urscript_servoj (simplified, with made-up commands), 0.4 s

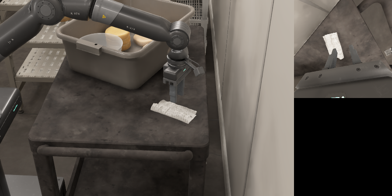R joints -4 48 -9 60 7 72 22, 779 -3 948, 0 0 -100, -44 -90 0, 40. Camera 795 -1216 1781, -8 82 -57, 100 8 -2
servoj([-0.0737, 0.8322, -0.1565, 1.0526, 0.1226, 1.2640, 0.3858])
rq_move(163)

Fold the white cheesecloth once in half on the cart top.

servoj([-0.0563, 0.7490, -0.1615, 1.1185, 0.1160, 1.2815, 0.3593])
rq_move(70)
